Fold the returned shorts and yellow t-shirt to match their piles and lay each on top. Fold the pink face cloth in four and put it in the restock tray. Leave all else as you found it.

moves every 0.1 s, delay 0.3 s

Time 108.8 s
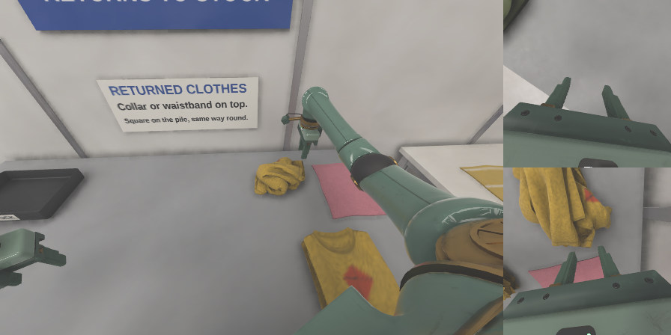C542 R555616396500600505498495600040e573575324 L397602285487597522587500550059e381574209 E470542

R500516502
R500516501
R501516500
R500515499
R500513499
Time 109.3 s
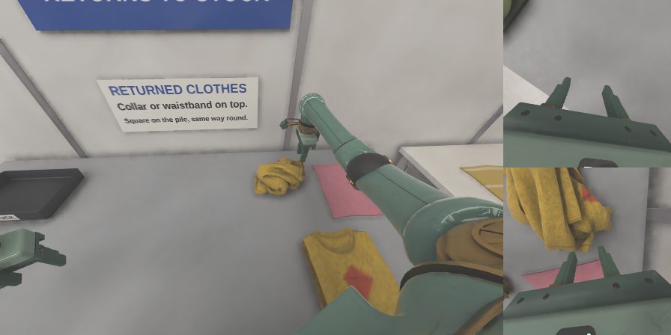C542 R555623398500600505497495600040e571575325 L397602285487597522587500550059e381574209 E470542

R500511499
R500506499
hold
hold
hold
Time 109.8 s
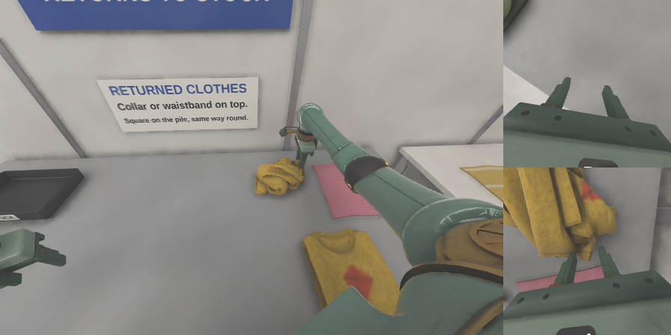C542 R555631398501600505497495600040e570577324 L397602285487597522587500550059e381574209 E470542

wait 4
R501500500500500500460
hold
R500499499
hold
hold
hold
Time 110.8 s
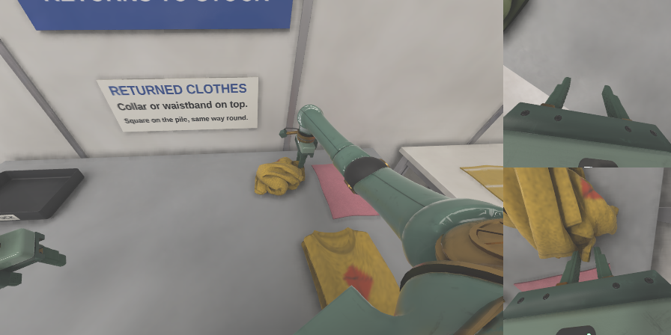C542 R555631398500600505497495600011e570577324 L397602285487597522587500550059e381574209 E470542

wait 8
R499492500
R498483499501501501500
R497473498
R495467497501502500500
R493463497501502500500
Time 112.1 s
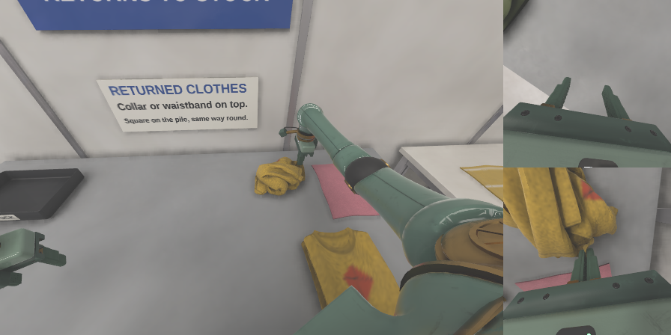C542 R555629398500600505497495600002e570577324 L397602285487597522587500550059e381574209 E470542

R492463496501502501500
R491464495501502501500
R490465495502503502500
R488465495504504503500
R487465495505505503500
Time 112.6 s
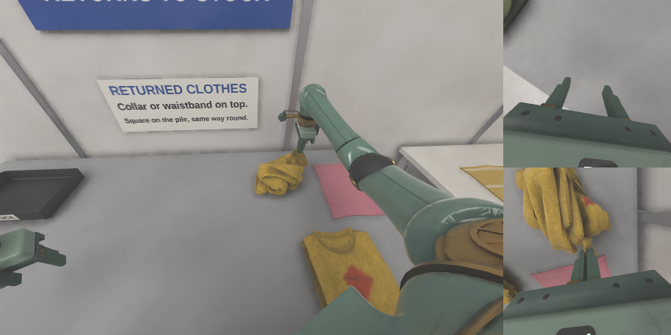C542 R552611396499600509501491600002e573575324 L397602285487597522587500550059e381574209 E470542

R485466493505506503500
R482466493505506504500e509486503
R481467492505505504500
R481467491505505504500e509482504
R479468490505506504500e508481504
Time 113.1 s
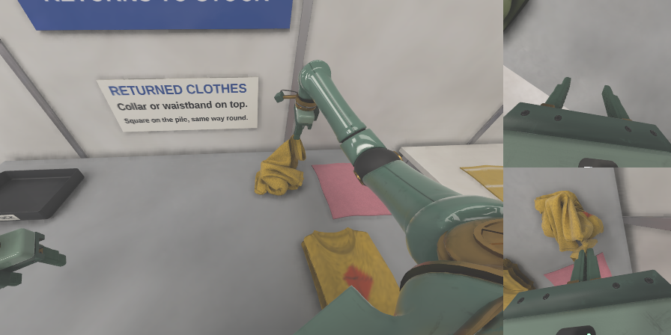C542 R543592393496598518511482598002e576570326 L397602285487597522587500550059e381575209 E470542

R478468490505506504500
R478468490505505504500
R477469490505505504500
R477469490505505504500
R477470490505505504500e498480505
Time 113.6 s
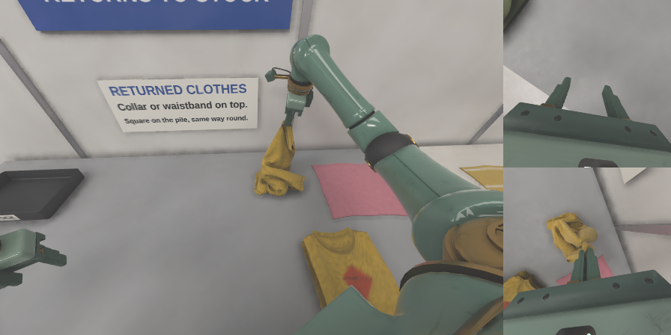C542 R533577389492596527520475595002e578563328 L397602285487597522587500550059e381575209 E470542

R478470490506505504500e498479505
R479471490506506505500e496482504
R478471490505506507500e492486504
R478472490503507509500e490487504
R478472490503507510500
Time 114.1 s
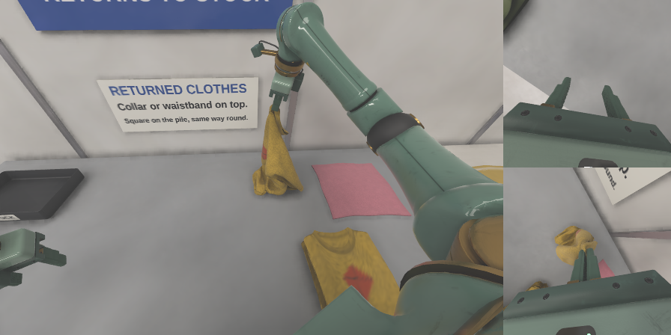C542 R522561384489592538531467589002e577553330 L397602285487597522587500550059e381575209 E470542

R478472490503508511500
R478473490503508511500
R477473490503508511500
R477473490503508512500
R477473490503508512500
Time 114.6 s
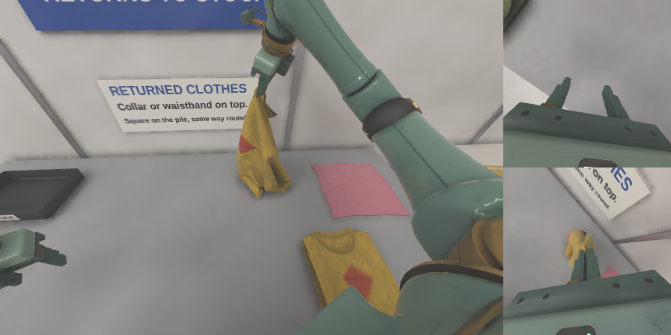C542 R510547379480587545548469582002e573546332 L397602285487597522587500550059e381575209 E470542

R478474490503507511500
R477474490504507511500e483492502
R477474490504508512500
R477475490503508512500
R478475489503508511500
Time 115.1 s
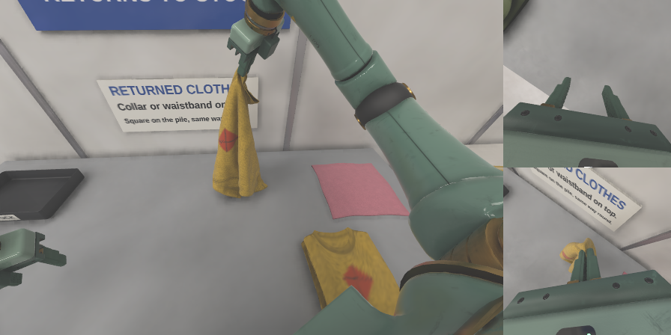C542 R496532374469578554566477571002e565539334 L397602285487597522587500550059e381575209 E470542

R477476489503508511500
R477476489503508512500
R477476490503508512500
R478477490504507511500
R479479490504507510500e481494498
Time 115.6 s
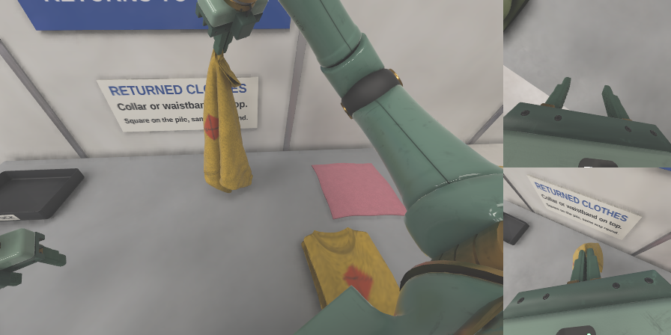C542 R484519369463568563580488559002e556533334 L397602285487597522587500550059e381575209 E470542

R483483491503506509500
R487487494502504507500
R494492497501502504500
hold
hold
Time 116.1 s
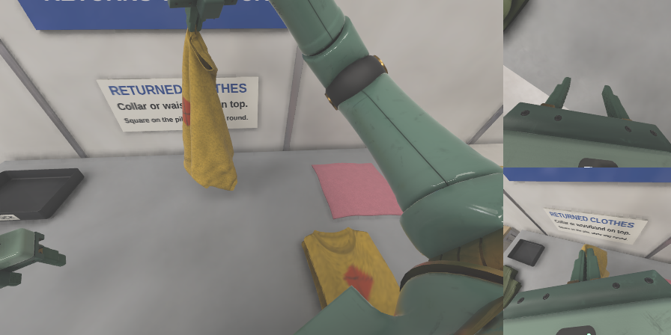C542 R474510365460558571587500549002e548528332 L397602285487597522587500550059e382574209 E470542

hold
hold
R500498499 L500498499
R501494499e505490498 L501494499e497485497
R501488498e508481497 L501489499e496474496
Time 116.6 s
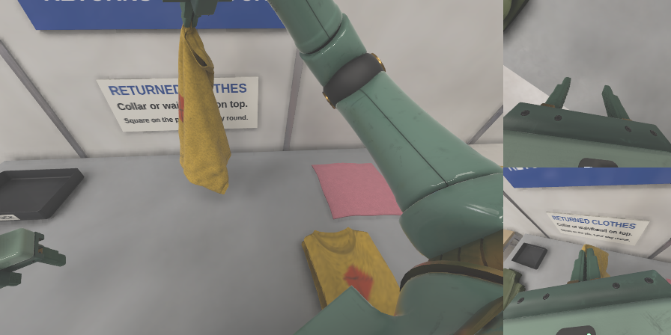C542 R474509364460557571587501549002e547528332 L397602285487597522587500550059e381574209 E470542

R502482497e509476495 L501483499e497469496
R501480498e507474495 L501480499e498469496
R501475500e506471494 L500475500e498466497
R501472500e504469493 L500472500e498465498
R501474499e503473494 L500474499e499469498
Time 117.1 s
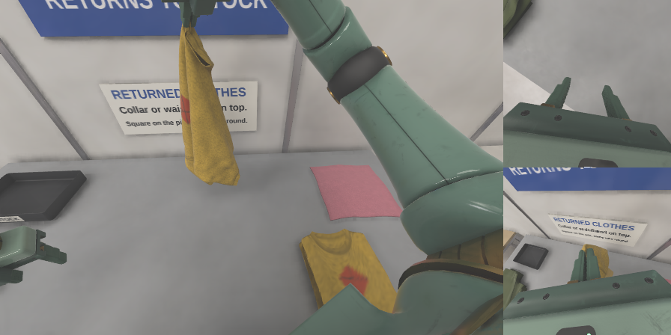C542 R473509365460557571587500549002e548527333 L396602286487597522587500550059e379571209 E470542

R500477499e502476495 L500477499e501473497
R500479499e503478496 L500479500e502475497
R500477499e503475495 L500477500e501472498
R501478499e502477496 L501478499e501474498
R501477500e502477496 L501478499e501475498
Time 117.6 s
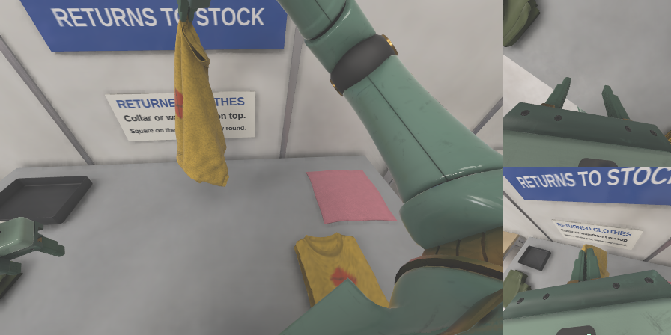C542 R471507369460557571587500549002e549523333 L394600289487597522587500550059e377566211 E470542

R500479500e502478496 L501479500e501476498
R500480500e502479497 L500479500e501476498
R500479499e501479497 L500479500e501476498
R501478499e501478497 L500479500e501476498
R501478499e501478497 L500478500e501476499
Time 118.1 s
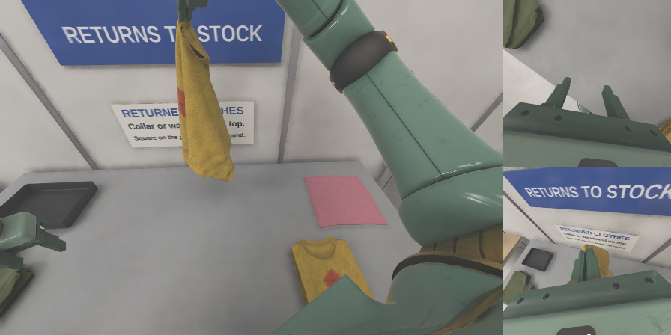C542 R470507371460557571587500549002e548522333 L393600292487597522587500550059e376563213 E470542

R501480500e501479497 L500479499e501477498
R500481500e501479498 L501481499e501478498
R500479500e501478498 L500479500e501476499
R500476500e501476497 L500477500e501474499
R500476499e501476497 L501477500e501474499
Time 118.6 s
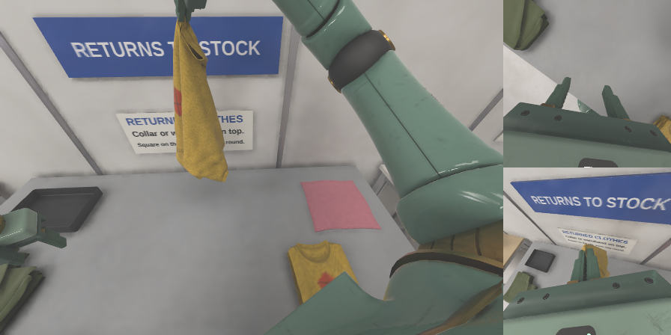C542 R469508373460558571587500549002e548521333 L392600294487597522587500550059e376561214 E470542

R501477499e501477498 L501478499e500474499
R501479500e501479498 L500479500e500476499
R500481500e500480499 L500481500e500478499
R500481500e501480499 L500481500e501478499
R500483499e502480500 L500483499e501477499
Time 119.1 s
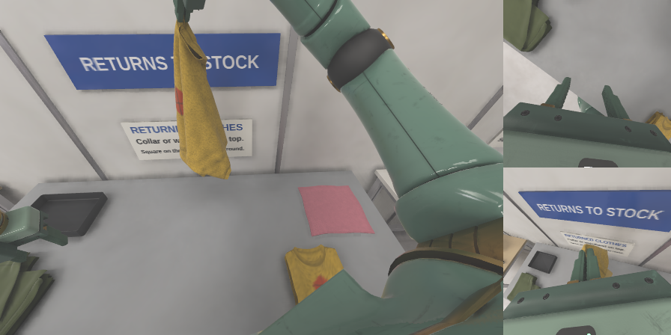C542 R468508375460557571587500549002e547521333 L391600295487597522587500550059e375560215 E470542

R501488499e502485500 L501487499e500481499
R501493500e501491500 L501493499e500488499
L500497500
hold
hold
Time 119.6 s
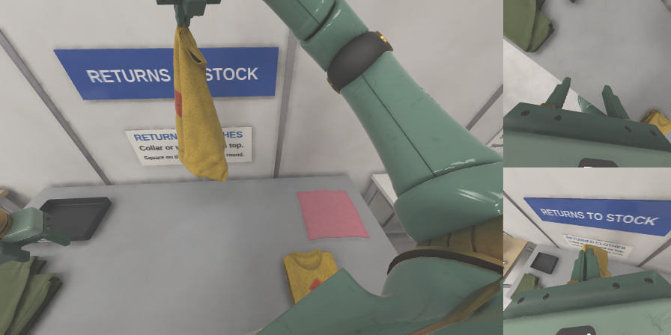C542 R468510376460557571587500549002e548522334 L391602296487597522587500550059e375559216 E470542

hold
hold
hold
hold
hold
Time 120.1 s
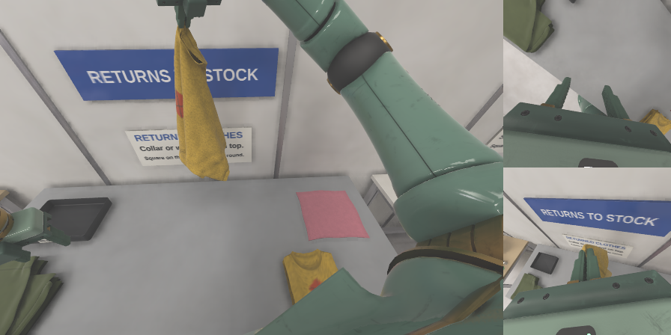C542 R468510376460557571587500549002e548521334 L391603296487597522587500550059e375558216 E470542

hold
B500503498
B500508494
B500515489
B500522483
B500528478
B500534473
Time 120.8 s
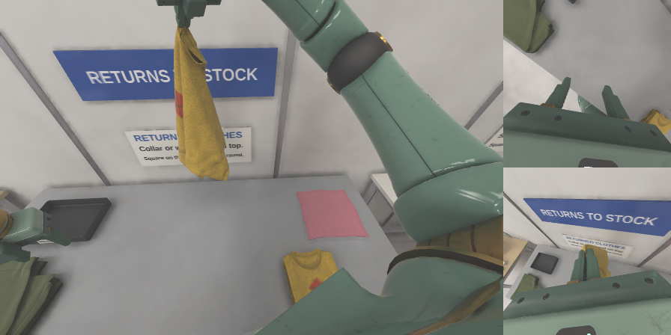C542 R467510376459557571587501549002e547521333 L390603296487597522586500550059e374558215 E470542

B501539469
B501544466
B501548463
B501551460
B502553458
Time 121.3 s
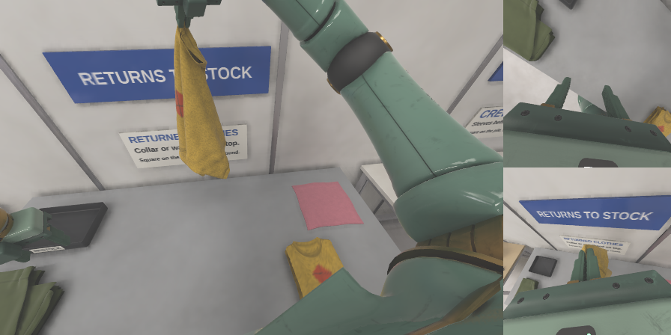C542 R467510376459557571587501549002e547521334 L391603296487597522586500550059e375558216 E470542

B502555458
B501555457
B501555457
B502553458
B502551460
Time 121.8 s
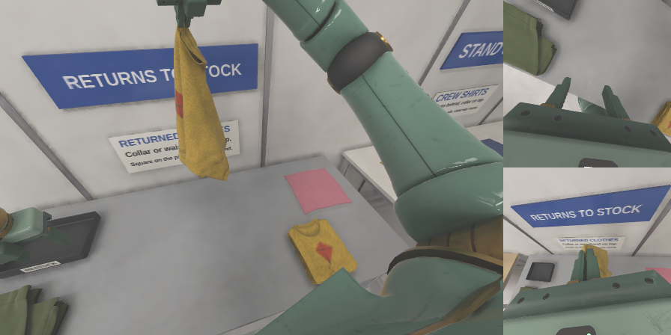C542 R467510376459557571587501549002e547521332 L391603296487597522586500550059e373558216 E470542

B501548463
B501545465
B501540469
B500535473
B500529477
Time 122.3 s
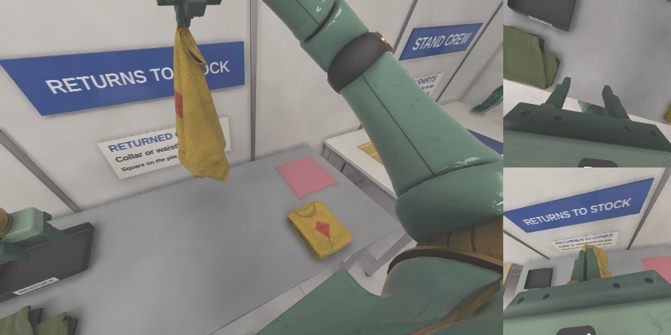C542 R468510376460557571587500549002e548521332 L391603296487597522587500550059e373558216 E470542

B500523482
B500517487
B500510493
hold
hold
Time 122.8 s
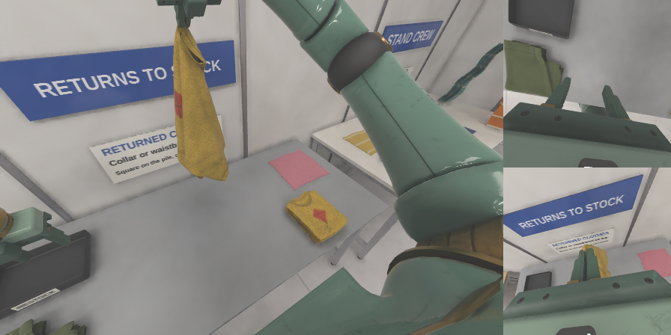C542 R468510376460557571587500549002e548521334 L391603296487597522587500550059e376558216 E470542

hold
hold
hold
hold
E504497
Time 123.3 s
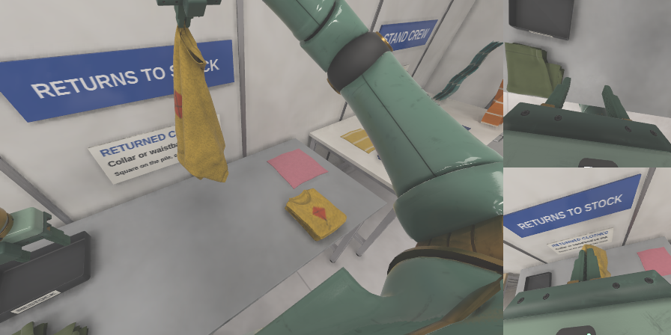C542 R467510376459557571587501549002e548521334 L391603296487597522587500550059e375558215 E470542

E523482
E551461
E575442
E581437
E564450
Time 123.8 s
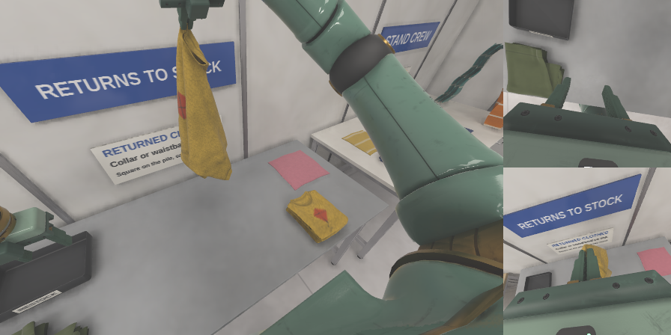C540 R474511377463557573589501545002e552522331 L394603301488597522589500546059e375559221 E473540

hold
hold
hold
hold
hold
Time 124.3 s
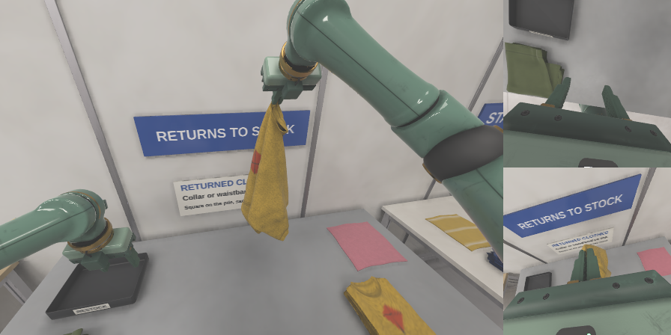C526 R524517377488557581599501514002e584528309 L423610330496597525599500516059e380565261 E491525

hold
hold
hold
hold
hold
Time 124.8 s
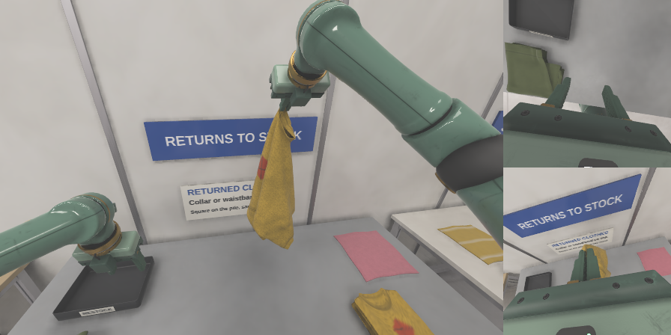C525 R525517376489557581599501513002e584529308 L425610331496597525599500515059e380565262 E492525

hold
hold
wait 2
L502501501502502499520
L504502503504505498500
L506503504506507497500
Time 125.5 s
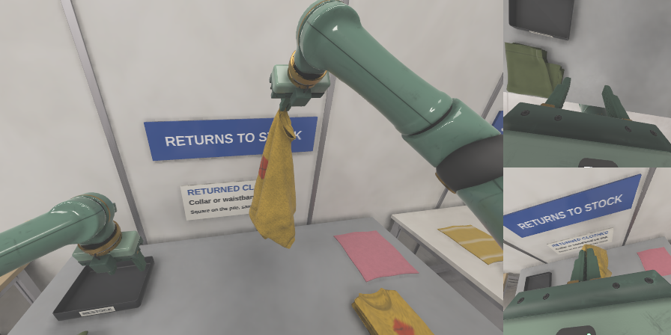C525 R525517376489557581599501513002e584529308 L425610331496597525599500515059e380565262 E492525

L508504505508509496500
L509505506509510495500
L509505506510510495500
L509504506510510495500
L509504506510510495500
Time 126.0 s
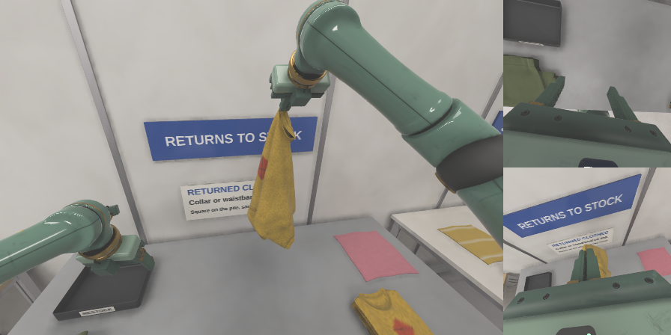C525 R525517376489557581599501513002e584529308 L428612334506593535600493501079e379569258 E492525

L509504506509510495500
L510505506509510495500
L509505506510510495500
L509505505510510495500
L509504505510510495500
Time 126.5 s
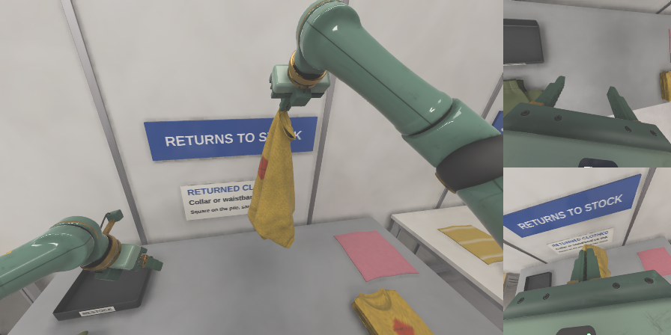C525 R525517376489557581599501513002e584529308 L433615337521585548597486481079e378574253 E492525

L510504505509510495500
L509504505509510496500
L510504505509510495500
L510504505510511495500
L510504504510511495500
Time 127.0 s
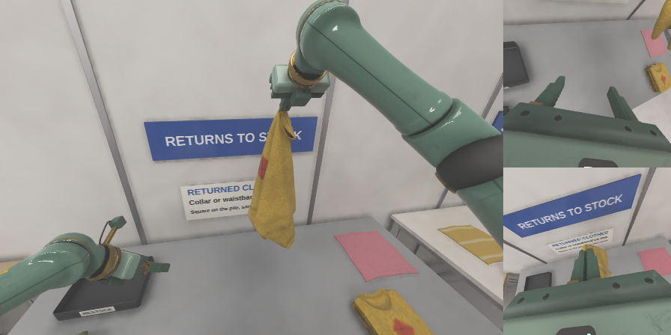C525 R525517376489557581599501513002e584529308 L437617340536575555591483463079e377578249 E492525

L509504504509510495500
L509504504509510495500
L509504505509510495500
L509504505510510496500
L509504504510510496500
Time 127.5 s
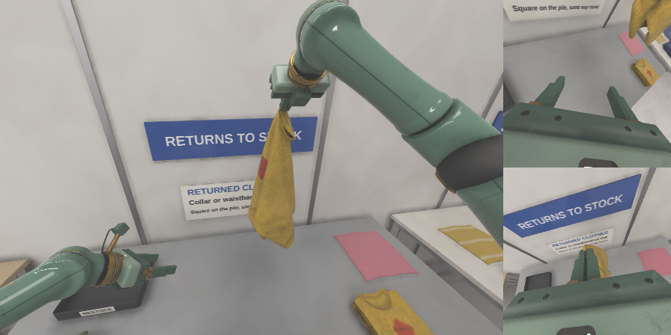C525 R525517376489557581599501513002e584529308 L442620343555560558580484442079e379583247 E492525

L508504504509510495500
L509504503509510495500
L509504504509510496500
L509504504510510496500
L509504503510510495500
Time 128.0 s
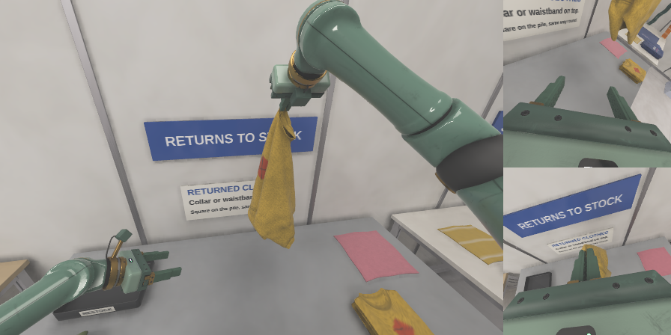C525 R525517376489557581599501513002e584529308 L447622346570545555566488426079e384590247 E492525

L509504502509509495500
L508503503509509496500
L507503502507508497500
L505502502505506497500
hold
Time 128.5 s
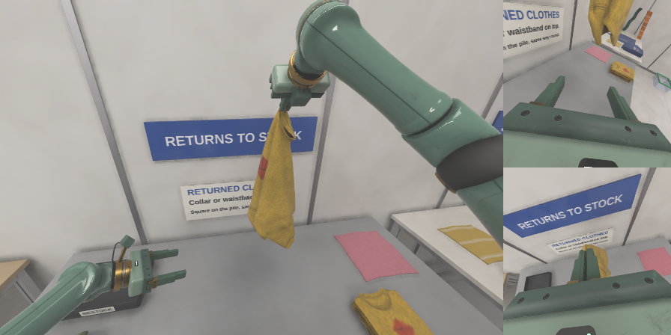C525 R525517376489557581599501513002e584529308 L451624347581531549553496415079e391598249 E492525

hold
hold
hold
R500500499500498500500
R500502499501495501500
R500503499501493501500
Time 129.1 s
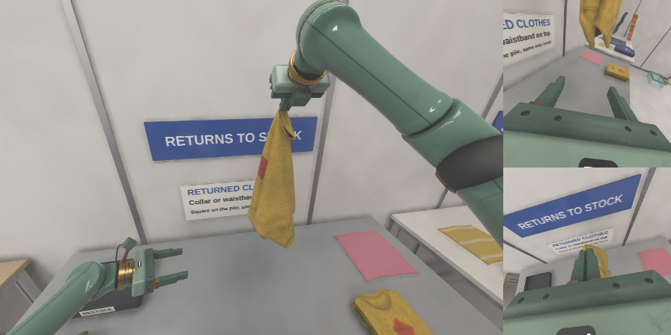C525 R525517376489557581599501513002e584529308 L453625348586526545547500412079e396601252 E492525

R500504499501491501500
R500505499501490501500
R500505499501489501500
R500505499501489501500
R500505499501489501500
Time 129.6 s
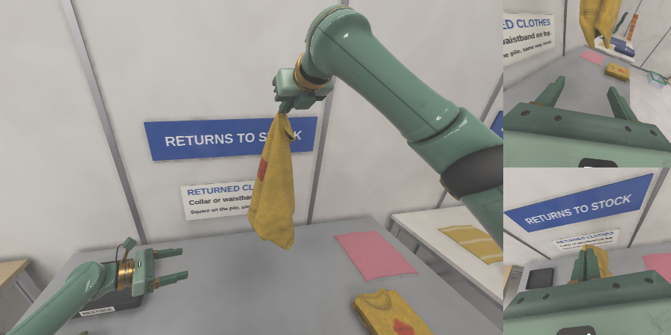C525 R525519376479556580597501524002e587532308 L453625348586526545547500412079e396601252 E492525

R499505499501489501500
R499505498501489502500
R499505498501489502500
R500505498501489501500
R500505499501489501500
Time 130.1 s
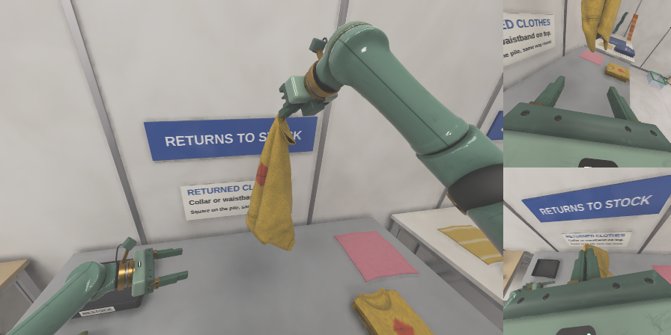C525 R525522376463554575590502543002e592538307 L453625348586526545547500412079e396601252 E492525

R500505498501489501500
R500505498501490501500
R500504498501490502500
R500504498501489502500
R500505498501489501500
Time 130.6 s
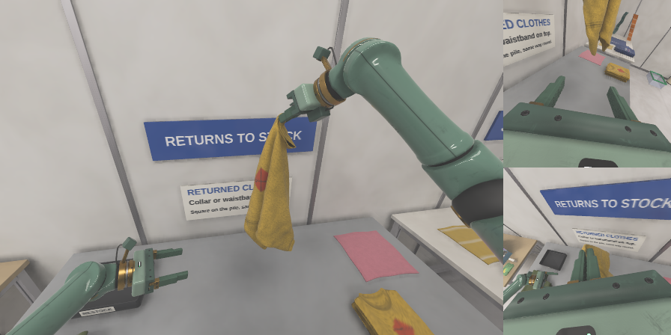C525 R525525375448552567580503560002e596544306 L453625348586526545547500412079e396601251 E492525

R500505498501489501500
R500505497501489501500
R500505497501489501500
R500505497501489501500
R500505497501489501500
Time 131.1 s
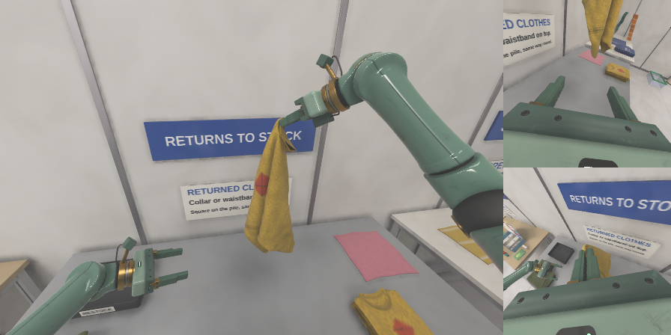C525 R525528375435550557567503574002e598549305 L453625348586526545547500412079e396601251 E492525

R500505498501489501500
R500505498501489501500
R500504497501490502500
R501504497501490502500
R501505497501489501500
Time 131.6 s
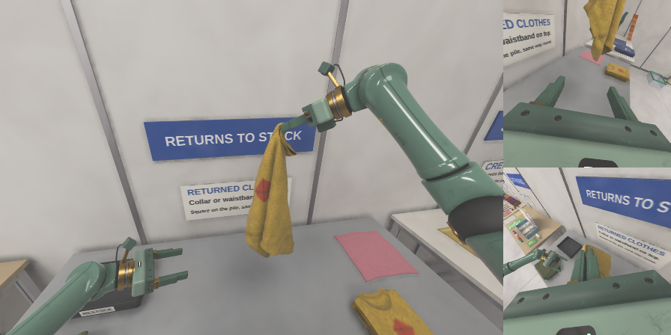C525 R525531374423547542549502587002e597553305 L453625348585526545547500412079e396601251 E492525

R501505497501489501500
R501505497501489501500
R501504497501489501500
R501504497501489501500
R501505497500490501500
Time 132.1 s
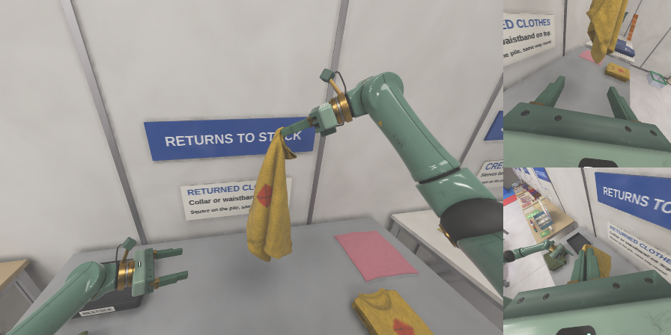C525 R525533372416545529534502594002e595555306 L453625348585526545547500412079e396601251 E492525

R501505497500490501500
R501504497501490501500
R501504497501490501500
R501503498501492501500
R501502498501494500500
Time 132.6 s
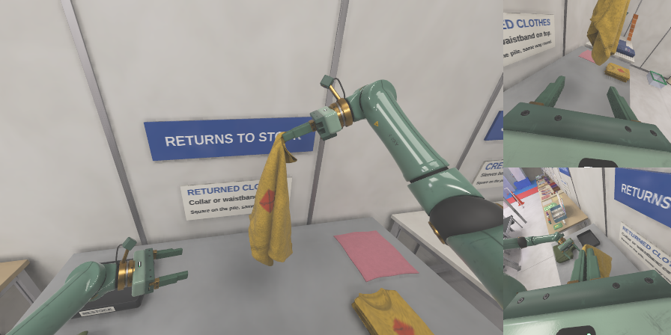C525 R526536371411543513515501599002e592555307 L453625348585526545547500412079e396601251 E492525

hold
R500500499500499500500
hold
hold
hold
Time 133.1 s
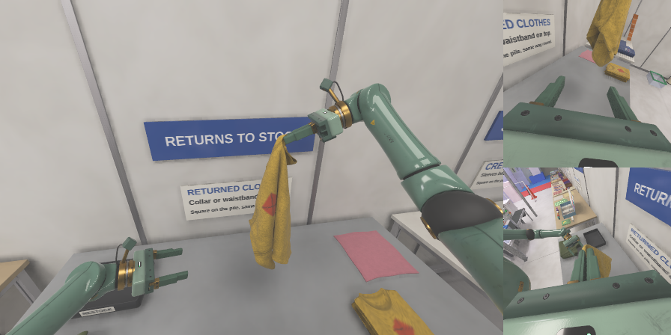C525 R526538371409542504504500600002e589553309 L453625348586526545547500412079e396601251 E492525

hold
hold
R501500498
hold
hold
R500499499
